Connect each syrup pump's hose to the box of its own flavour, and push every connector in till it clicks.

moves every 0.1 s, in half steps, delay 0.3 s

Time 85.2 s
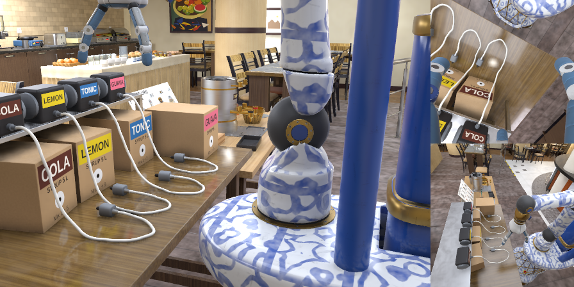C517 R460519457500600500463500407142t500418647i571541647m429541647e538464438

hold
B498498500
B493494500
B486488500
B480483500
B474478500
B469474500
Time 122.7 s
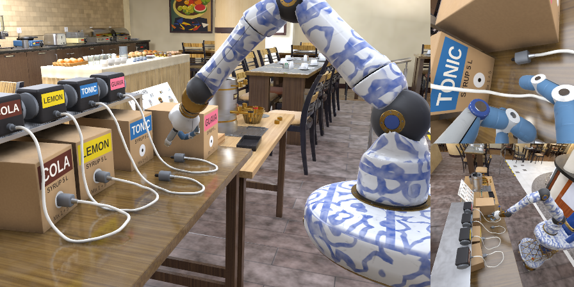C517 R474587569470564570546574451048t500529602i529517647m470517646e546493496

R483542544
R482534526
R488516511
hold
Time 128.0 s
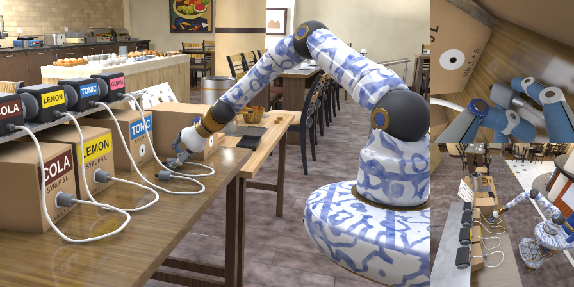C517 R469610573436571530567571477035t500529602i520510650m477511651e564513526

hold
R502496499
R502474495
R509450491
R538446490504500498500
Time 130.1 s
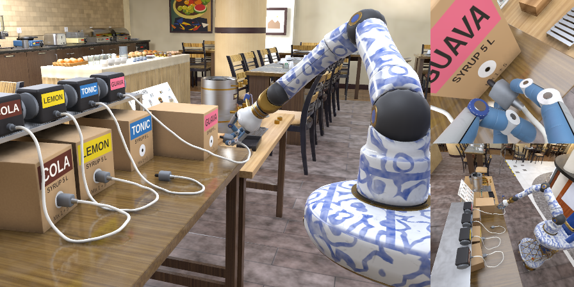C517 R515600602442567545575566500032t500529602i518511650m478508651e598508530

R499498498
hold
hold
hold
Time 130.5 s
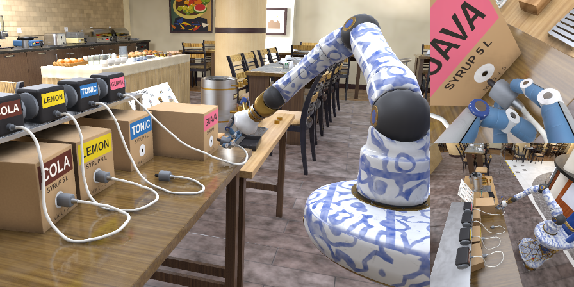C517 R514601603442567546575566499033t500529602i518511650m478508651e597509530

R491506500498504492500
R481512503496508484500
R477510504496508484500
R483504502498508488500
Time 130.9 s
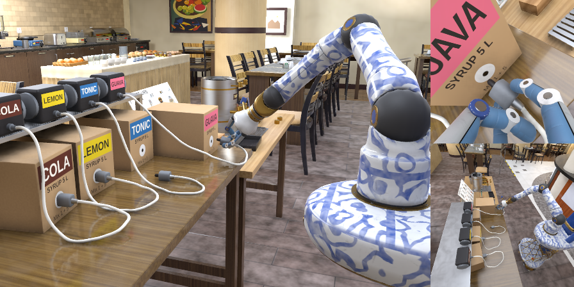C517 R513602603444569546577564498032t500529602i518511650m478508651e593508530

R492498502
hold
hold
hold
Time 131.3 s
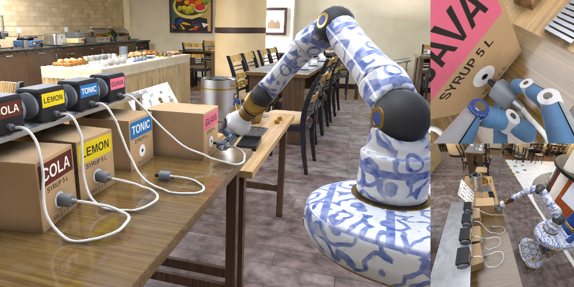C517 R510603604452574547581558493033t500529602i518511650m478508651e577504525

R496496502
R495494503
R492496502
R494498501
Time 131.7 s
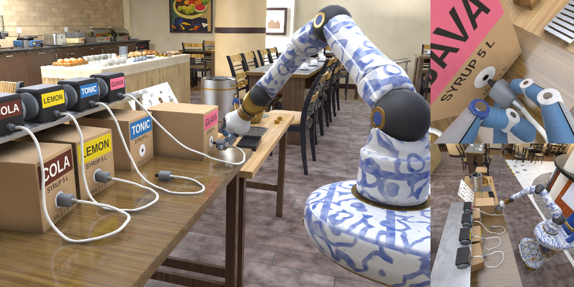C517 R509603604452574547582557492032t500529602i518511650m478508651e576504525

R494500501
R494498501
R494496501
R493494499
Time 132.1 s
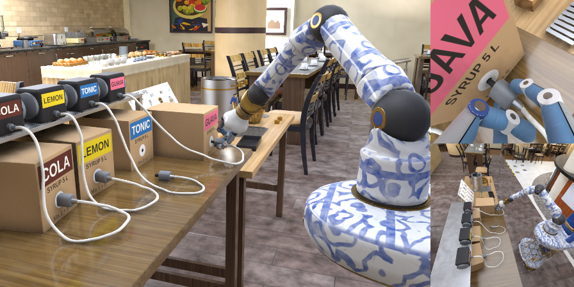C517 R508602605452574547582557492032t500529602i518511650m478508651e574504524

R491494500
R489496501
R489498504
R487498505
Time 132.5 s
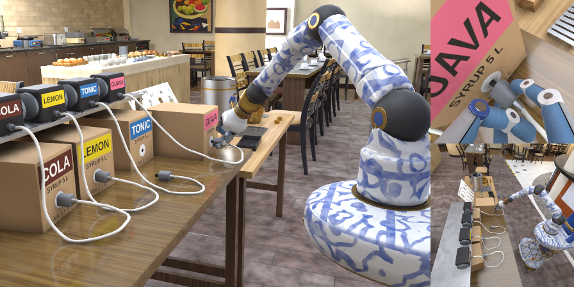C517 R506601605452574547582557492033t500529602i518511650m478511651e572504523

R489498504500500500500
hold
hold
hold
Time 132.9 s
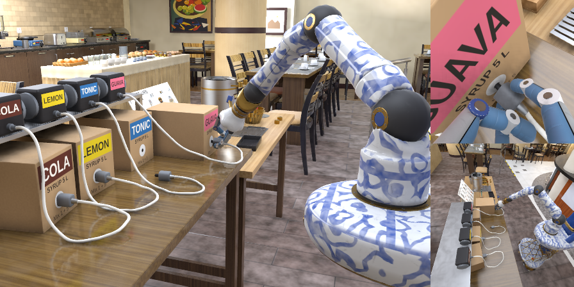C517 R504601605453574547582557492033t500529602i518511650m478512651e570504523

R496498502
hold
R493498504
R491498505
hold
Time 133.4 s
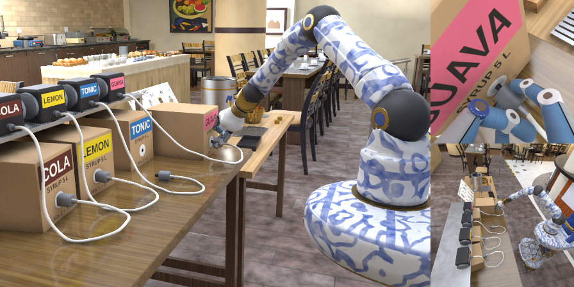C517 R504601605453574547582557492034t500529602i518511650m478512651e569504522

hold
Ri508505500m495503500
Ri507504500m492504500
Ri507504499m492505500
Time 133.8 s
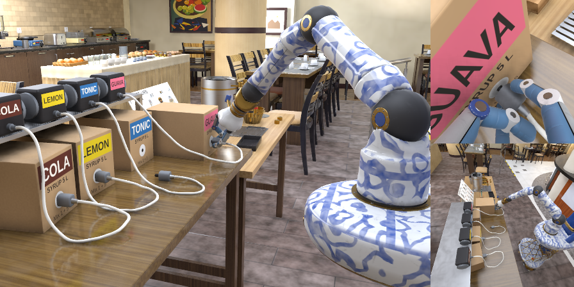C517 R504601606453574547582557492034t500529602i517511650m478513651e568504522

Ri506503500
R500500500i504501499m499500498
Ri503501498m500500498
hold
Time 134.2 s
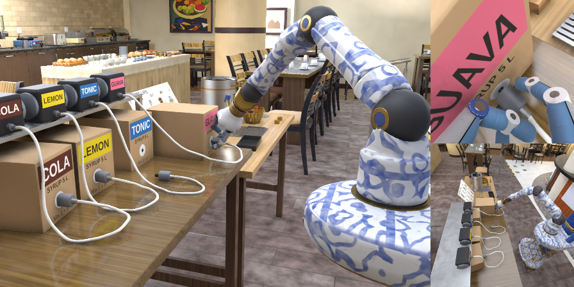C517 R503600606453574547582557492045t500529602i524515649m470518651e568505522

Rm501499498
Ri501500499m501499498
Rm501499498
hold
hold
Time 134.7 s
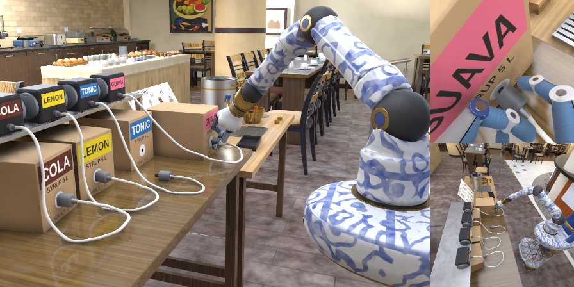C517 R503601606453574547582557492046t500529602i527516647m472516648e568505522

R519506494501496506500
R536510487502492512500
R546506488504492516500
R540500489504492516500
R525496495504494511500
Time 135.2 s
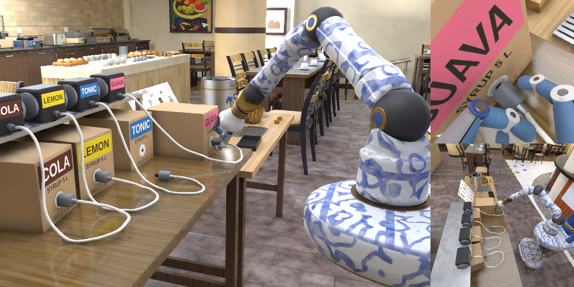C517 R507602605449572547580560495046t500529602i528516647m472516647e579506527

hold
hold
hold
R502500499i492496500m508495499
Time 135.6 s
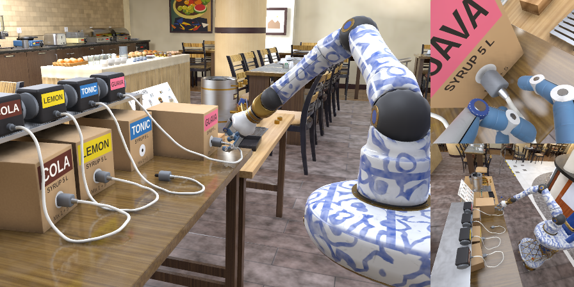C517 R512602603442567546575566499046t500529602i528516647m472516647e597511531

Ri494497502m506497502
Ri494497501m506497501
Ri494496501m506497501
Ri493496500m507495500
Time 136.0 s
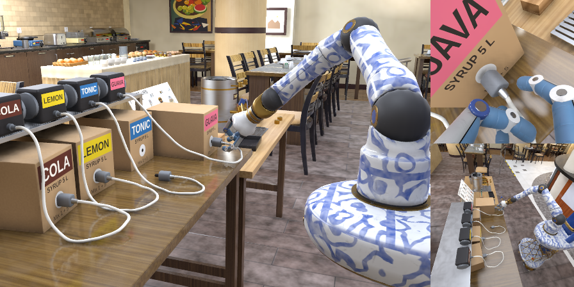C517 R512602603442567546575566499038t500529602i523513648m477513648e597511531

Ri492495499m508495499
Ri491495498m508495498
Rm507496498
Rm507496498
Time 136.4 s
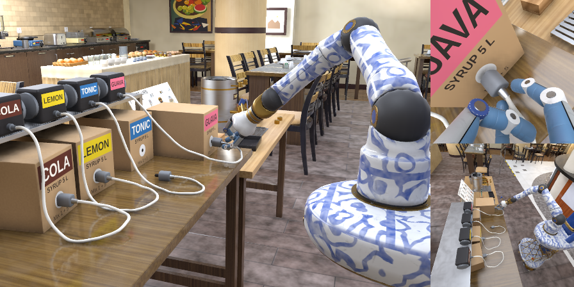C517 R512602603441567546575566499029t500529602i516510648m483510648e597511531

Rm509495498
Ri498499500m509495498
Ri497499499m510495496
Ri495499499m510495495
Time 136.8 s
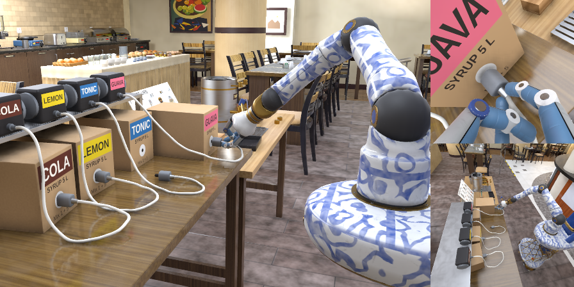C517 R512602603442567546575566499020t500529602i512506647m489506648e597511531

R496498502t500499499i492499497m508496495
R491496500i490500497m506497496
R485494502t500499500i488500495m504499496
R478496505
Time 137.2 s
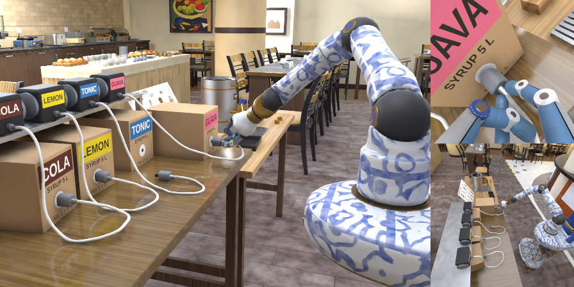C517 R512602603442567546575566499020t500529602i513505648m490506647e597511531

R474498507
R476500506t500500498i501496500m504496499
R476500506t500500497i503490499m507492498
R476500506m505489498
